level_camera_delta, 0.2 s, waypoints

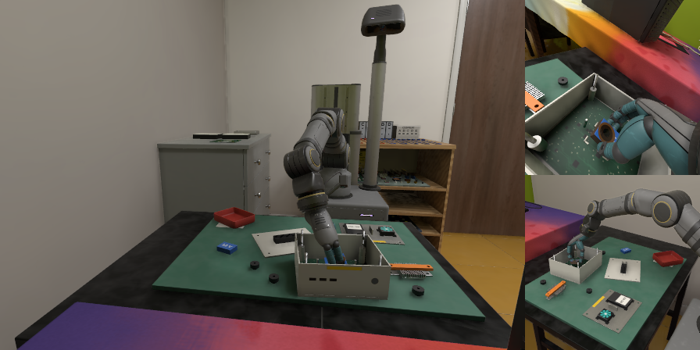R 151 297 535, 31 92 23, -3 26 -97, 26, tips 12 21 104, 20 59 105, 6 59 105. Base. Camera 1010, 0 21 98, 100 0 0

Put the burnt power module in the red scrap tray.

R500499500500500500485t504530488i498485496m499487495 B500500500
